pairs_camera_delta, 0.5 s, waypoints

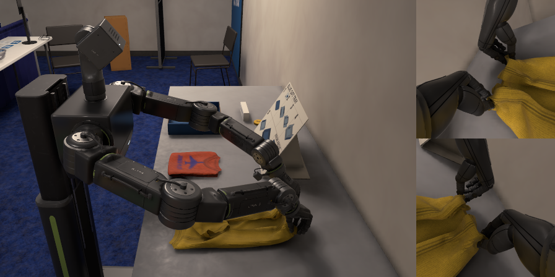R 267 278 1120, 0 89 46, 84 -24 48, 0, tips 12 29 105, 18 43 106, 3 41 107, -10 38 102, -23 40 92. L 265 229 1211, 0 89 46, -87 -23 43, 0, tips 13 -30 105, 19 -43 106, 3 -41 106, -11 -38 103, -23 -40 92. Base. Camera 808, 1 -89 -46

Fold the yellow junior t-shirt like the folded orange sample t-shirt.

R: position x=-38 y=-16 z=-14 rotation rx=-0.2 ry=-1.2 rz=-0.6 thumb thumb_x=+6 thumb_y=+40 thumb_z=-24 index index_x=-3 index_y=-22 index_z=-11 middle middle_x=+3 middle_y=-14 middle_z=-8 ring ring_x=+0 ring_y=+0 ring_z=+0 little little_x=+0 little_y=+1 little_z=+0 | L: position x=-38 y=-18 z=-7 rotation rx=+0.3 ry=+0.9 rz=+0.6 thumb thumb_x=+5 thumb_y=-38 thumb_z=-23 index index_x=-5 index_y=+25 index_z=-14 middle middle_x=+1 middle_y=+11 middle_z=-7 ring ring_x=+0 ring_y=-1 ring_z=-1 little little_x=+1 little_y=+0 little_z=+0 | base forward=+0 left=+0 turn_left=+0.0
